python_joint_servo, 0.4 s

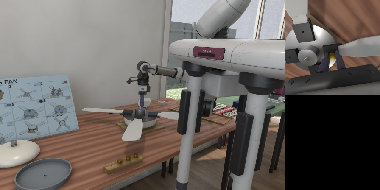R joints 41 99 -73 122 -74 99 -162, 602 142 114, 1 0 -100, 91 -40 1, 20. Torso joints 505. Base. Camera -510 637 490, 88 -39 -25, -40 -92 4
arm.servo_j([0.715, 1.725, -1.281, 2.133, -1.289, 1.727, -2.834])
arm.gripper.move(0.020)
torso.move(0.505)
base.move(0.000, 0.000, 0.000)

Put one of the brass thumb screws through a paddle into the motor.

arm.servo_j([0.716, 1.717, -1.294, 2.141, -1.301, 1.719, -2.831])
arm.gripper.move(0.014)
